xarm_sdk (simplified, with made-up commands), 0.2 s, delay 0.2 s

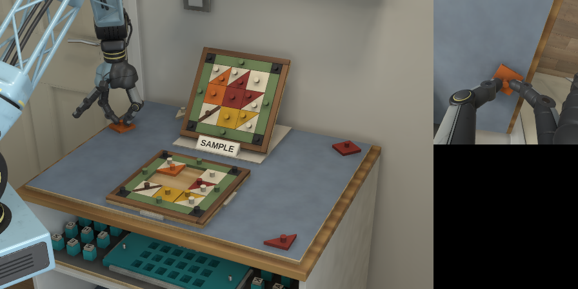R 615 485 45, 1 0 -100, -62 79 -1, 11, tips 0 -18 176, 30 124 158, 0 16 178, -30 124 158. Base. Camera -130 -1101 864, 49 73 -47, 82 -57 -2
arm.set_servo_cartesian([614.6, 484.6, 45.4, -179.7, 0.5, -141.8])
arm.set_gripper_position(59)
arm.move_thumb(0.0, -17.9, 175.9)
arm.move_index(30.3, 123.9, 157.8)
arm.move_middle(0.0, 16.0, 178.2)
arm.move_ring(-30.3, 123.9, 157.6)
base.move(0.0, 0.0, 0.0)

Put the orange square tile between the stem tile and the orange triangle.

arm.set_servo_cartesian([611.1, 470.9, 80.5, -179.8, 0.6, -141.3])
arm.set_gripper_position(0)
arm.move_thumb(0.0, -15.7, 175.1)
arm.move_index(30.3, 112.2, 166.8)
arm.move_middle(0.0, 9.7, 176.4)
arm.move_ring(-30.3, 112.0, 166.8)
base.move(0.1, 0.0, 0.0)
